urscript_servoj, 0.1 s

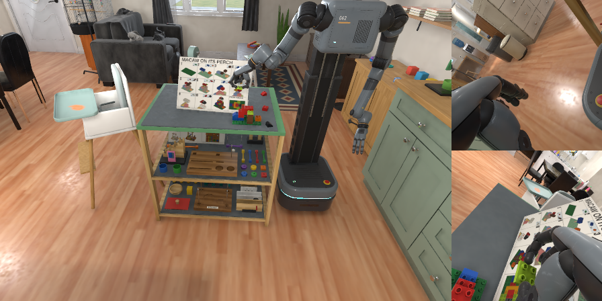R joints -37 15 24 133 -9 -99 82, 192 -556 974, -1 -1 -100, -26 -97 2, 15, tips 17 25 108, 26 67 109, 6 45 65, -13 42 58. L joints -28 23 -46 55 42 30 -41, 112 260 535, 20 14 -97, -85 52 -9, 96, tips 17 13 122, 29 -106 123, 6 -107 125, -18 -107 121. Torso joints 770. Base. Camera 1532 -633 1520, -81 1 -59, -1 100 2
servoj([-0.6520, 0.2697, 0.4136, 2.3137, -0.1561, -1.7303, 1.4242]) # right
rq_move(216) # right
set_thumb([0.017, 0.025, 0.108]) # right
set_index([0.026, 0.067, 0.109]) # right
set_middle([0.006, 0.045, 0.065]) # right
set_ring([-0.013, 0.042, 0.058]) # right
servoj([-0.4885, 0.4077, -0.7963, 0.9636, 0.7382, 0.5156, -0.7069]) # left
rq_move(0) # left
set_thumb([0.017, 0.013, 0.122]) # left
set_index([0.029, -0.106, 0.123]) # left
set_middle([0.006, -0.107, 0.125]) # left
set_ring([-0.018, -0.107, 0.121]) # left
set_torso([0.770])
set_base([0.000, 0.000, 0.0000])

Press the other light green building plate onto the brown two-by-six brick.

servoj([-0.6581, 0.2238, 0.2887, 2.2791, -0.2536, -1.6879, 1.4998]) # right
rq_move(255) # right
set_thumb([0.018, 0.028, 0.106]) # right
set_index([0.026, 0.063, 0.107]) # right
set_ring([-0.013, 0.042, 0.057]) # right
servoj([-0.4869, 0.4067, -0.7977, 0.9604, 0.7386, 0.5173, -0.7060]) # left
set_base([0.000, 0.000, 0.0002])
